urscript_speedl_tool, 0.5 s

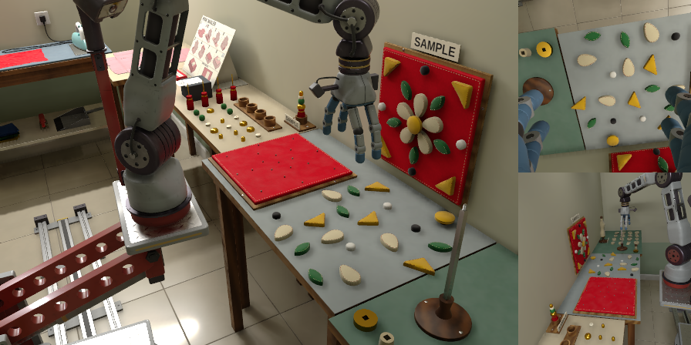R 168 437 884, 0 100 0, -34 0 94, 125, tips 18 -70 147, 18 70 147, -18 70 147, -18 -70 147. Base. Camera 756, -3 50 87, 100 5 0

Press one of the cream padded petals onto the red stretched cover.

speedl(in_tool([-0.100, 0.024, 0.016, 0.00, 0.00, 1.33]), a=5)
rq_move(70)
set_thumb([0.000, 0.024, 0.001])
set_index([0.000, -0.034, 0.001])
set_middle([0.000, -0.034, 0.001])
set_ring([0.000, 0.034, 0.001])
set_base([0.000, 0.000, 0.000])
